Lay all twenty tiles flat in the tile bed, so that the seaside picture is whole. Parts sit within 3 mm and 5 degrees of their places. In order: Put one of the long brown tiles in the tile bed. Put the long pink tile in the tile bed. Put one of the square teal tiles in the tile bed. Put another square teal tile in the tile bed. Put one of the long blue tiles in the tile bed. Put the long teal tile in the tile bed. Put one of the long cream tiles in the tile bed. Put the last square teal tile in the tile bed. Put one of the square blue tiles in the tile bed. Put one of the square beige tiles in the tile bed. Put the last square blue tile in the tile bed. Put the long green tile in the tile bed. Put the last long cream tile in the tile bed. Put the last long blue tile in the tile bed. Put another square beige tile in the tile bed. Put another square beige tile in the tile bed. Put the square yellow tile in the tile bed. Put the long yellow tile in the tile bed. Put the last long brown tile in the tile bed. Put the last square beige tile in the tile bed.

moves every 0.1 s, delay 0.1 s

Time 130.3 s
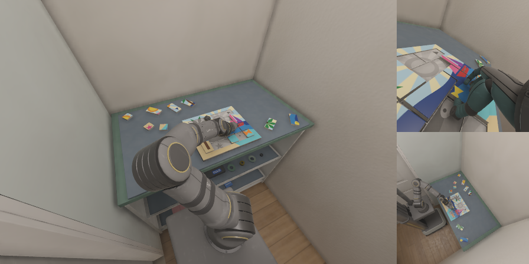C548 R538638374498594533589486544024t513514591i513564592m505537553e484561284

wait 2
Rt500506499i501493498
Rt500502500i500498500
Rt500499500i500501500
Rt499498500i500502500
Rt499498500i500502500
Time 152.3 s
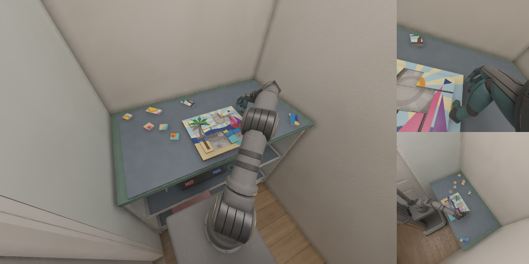C548 R556631410460591488492509599030t513510591i513569591m505537562e543571321

R568499490506546501500
R567499490507545500500
R566500490507545499500
R566500491506545498500
R565501492505546497500
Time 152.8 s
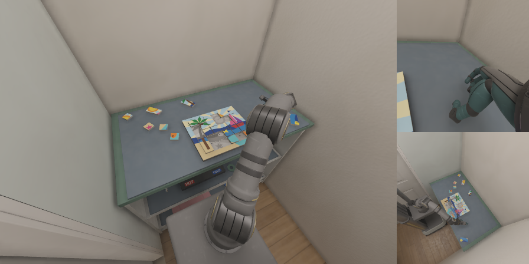C548 R588631407464589528562500578030t513510591i513569591m505537562e544565314

R565501493505546496500
R564502493505546495500
R564501494504545494500
R561502496504543493500
R555504498503540493500
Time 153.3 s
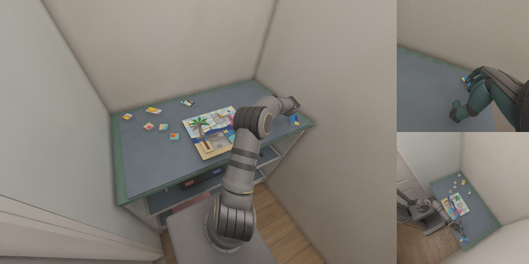C548 R615632404492587548596494527030t513510591i513569591m505537562e537573324

R539509500502530494500
R523513501500520496500
R510513501
R504511501500504499500
hold
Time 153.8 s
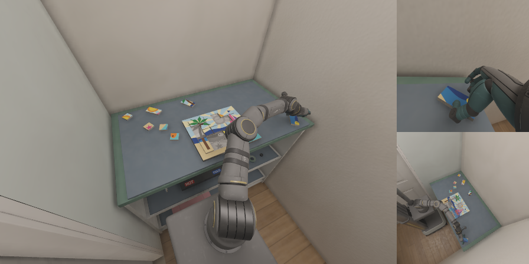C548 R636635402523585548597486479030t513510591i513569591m505537562e538595335

hold
R499501500
hold
hold
hold
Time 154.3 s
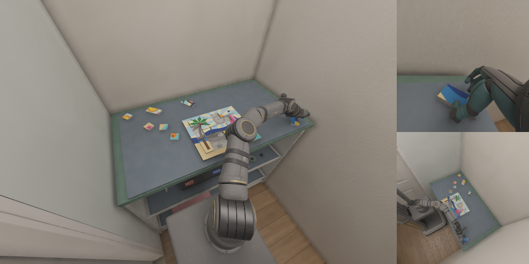C548 R636637402523585548597486478030t513510591i513569591m505537562e538596335

hold
R499502500
R499505500
R499511500499500500500
R499515500
R500514500
R500509500
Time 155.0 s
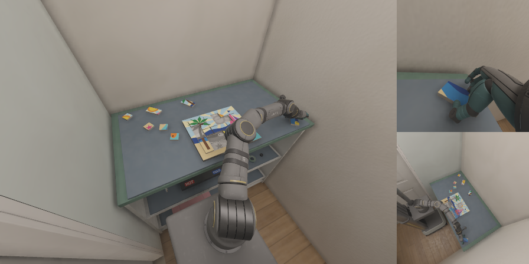C548 R636640402523585547597486478030t513510591i513569591m505537562e538598336

R500504500
hold
hold
hold
Rt500502500i500497500
Rt500505500i500495501
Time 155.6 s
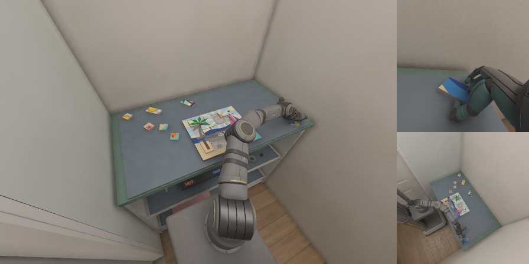C548 R636642402523585547597486478030t513510591i513569591m505537562e538599336

Rt500505500
Rt501505500i501495500
Ri501495500
Rt500500499i501497499
Rt499503499i500495498m500500498
Rt500507498i501492497m500500497
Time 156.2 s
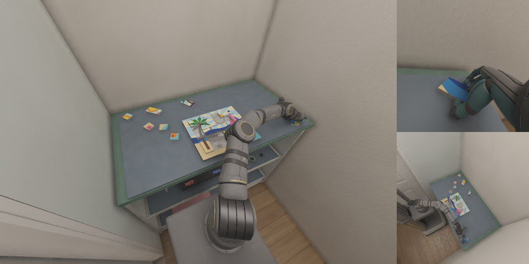C548 R636642402523585547597486478024t514514591i514564592m505537562e538599336

R499498500
R499492500t500508498i501491497m500500497
R499484500
R496473502500497500500m500500497e497488498
R491467505500493500500
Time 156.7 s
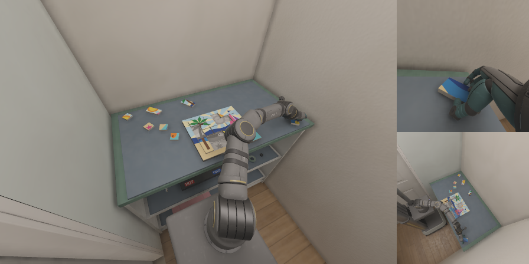C548 R636640402523585547597486478024t514514591i513564592m505537558e537598336

R478472511500484500500
R465484517500476500500m500500498
R451494520500469500500
R443499519500466500500
R437500515500464500500m500501498
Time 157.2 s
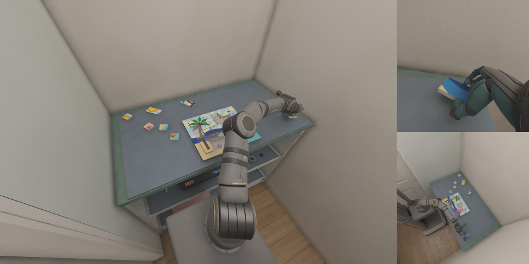C548 R628631406513585551599486498024t513514591i513564592m505537555e534585332

R433500512500463500500
R430498507500462500500
R428496502500462500500
R427495496501462500500
R426496491501462501500
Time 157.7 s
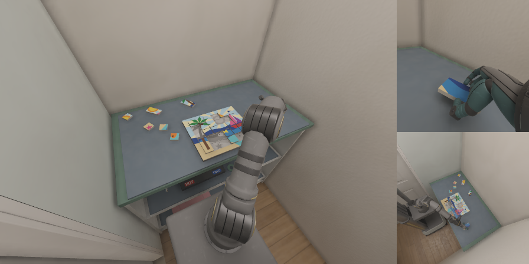C548 R596632412483585549584486553024t513514591i513564592m505538553e543564314

R426497484501462501500
R427498478500462501500
R428500471500462501500
R430501466500462501500
R432501460500463501500
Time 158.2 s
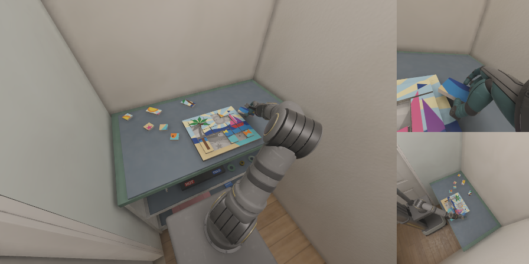C548 R563631404460585533543485589024t513514591i513564592m505538553e549558300

R435500455499463501500
R439500449499463502500
R442501445499463502500
R449503443499464502500
R456505445499466501500
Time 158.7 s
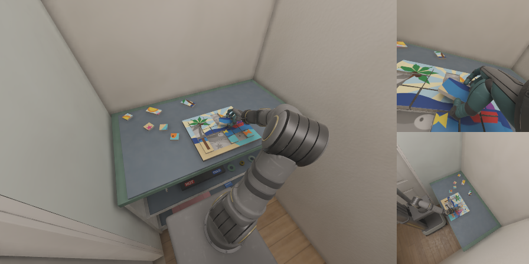C548 R535631384448585508490485598024t513514591i513564592m505538553e545553293

R469508457499474501500
R481509471499483501500
R492509486
R497507495
R500504499
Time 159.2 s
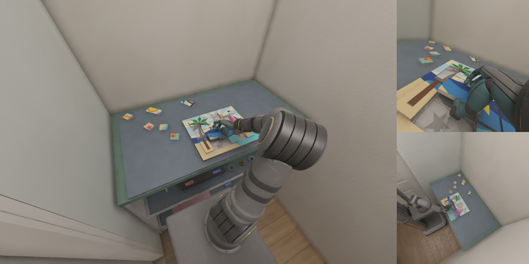C548 R522634366448585489457485589024t513514591i513564592m505538553e542551291

hold
R501500500499500500500
R500500501
R500500501
hold
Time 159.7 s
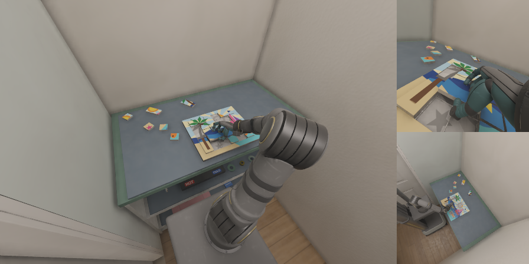C548 R522636366448585488456486589024t513514591i513564592m505538553e542552292

hold
R500501500
R501503500
R501506500500499500500
R501508500
R500507501
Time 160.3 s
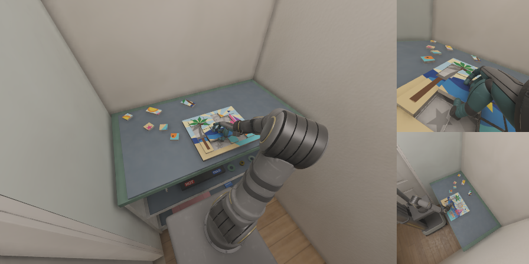C548 R522637366448585487456486589024t513514591i513564592m505538553e543552292

R500505501
hold
hold
hold
R500500500t500506499i501493498
Rt500502500i500498500
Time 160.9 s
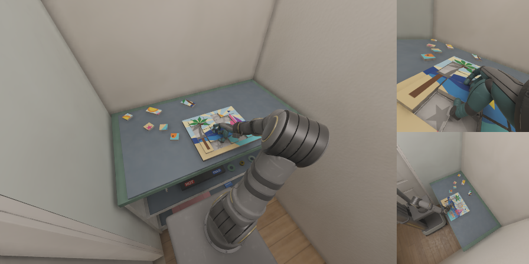C548 R522639366448585487456486589024t513514591i513564592m505538553e544553293

Rt500499500i500501500
Rt500498500
Ri500502500
Rt499497500i499505500m500499503
Rm500500505
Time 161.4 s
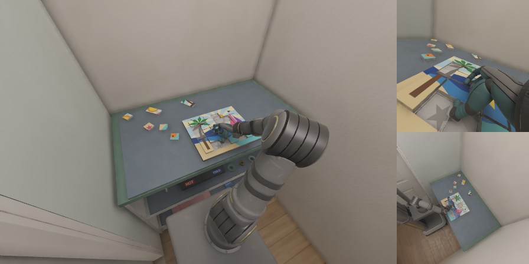C548 R522639366448585487456486588027t513512591i513565592m505538553e544553293

Rt500498500i500502499m500500505
R500499501m500500505
R500495501m500499504
R499490501m500499503
R494482501m500500502
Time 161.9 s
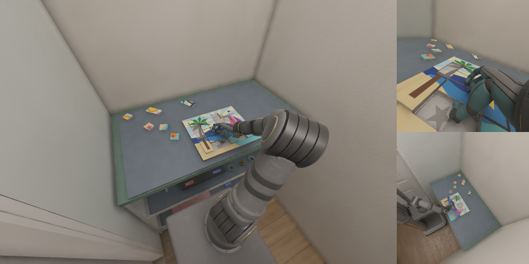C548 R522638366448585487455486588030t513510591i513568591m505537561e544553293

R487478503500498500500
R469482508501495499500
R452490512501492498500
R437497516501490498500
R431499517501489498500
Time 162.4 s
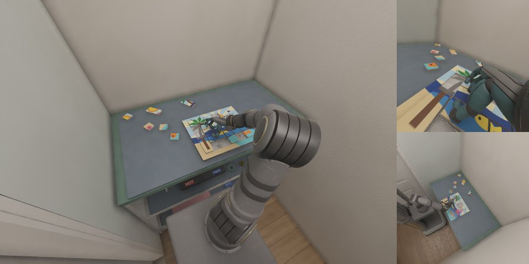C548 R511631369451586485450486585030t513510591i513568591m505537562e539551292

R428499518502489498500
R427499518502489498500
R427500517503488498500
R427500518502488498500
R428500518503488498500
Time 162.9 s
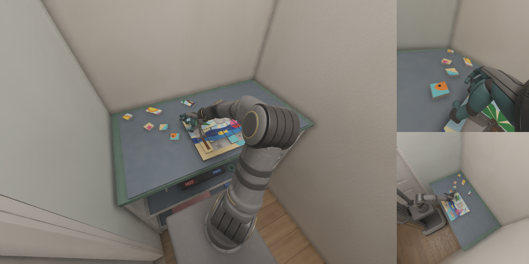C548 R480631376457588478435486575030t513510591i513568591m505537562e537554302

R427499518503489498500
R428500518503489498500
R428501518502489499500
R431504517502489499500
R436507515502490499500
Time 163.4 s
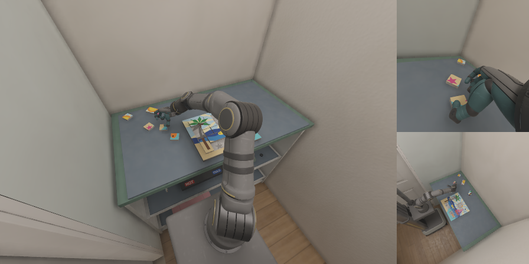C548 R449631383463589474423486562030t513510591i513568591m505537562e527563317

R452511512503493499500
R469513508502496499500
R486513505
R495510502
R500506501
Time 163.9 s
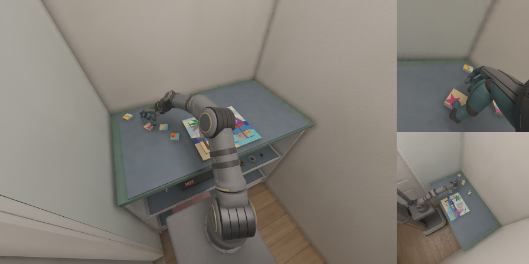C548 R434637388467590473417486555030t513510591i513568591m505537562e516576327

R501503500
hold
hold
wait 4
R501502500500499500500
R501505500
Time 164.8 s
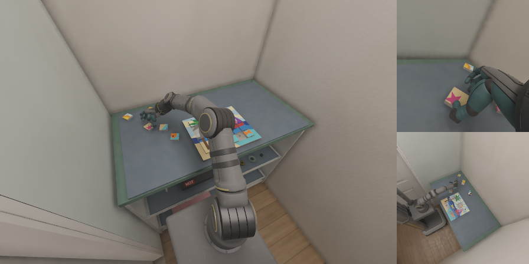C548 R432637387467591473418486555030t513510591i513568591m505537562e514575327

R501510499
R501514499
R501513499
R501509500
hold
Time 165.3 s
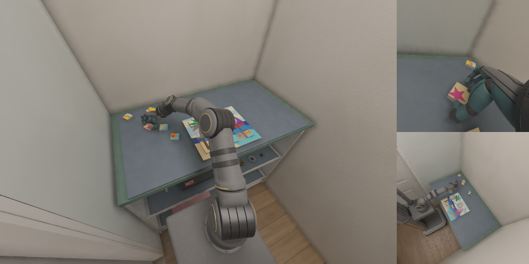C548 R432642386467591473417486554030t513510591i513568591m505537562e514577328

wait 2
Rt500503499i500497500
Rt500505499i500495500
Rt500505500
Rt501504500i501495500
Rt500500501i500499500
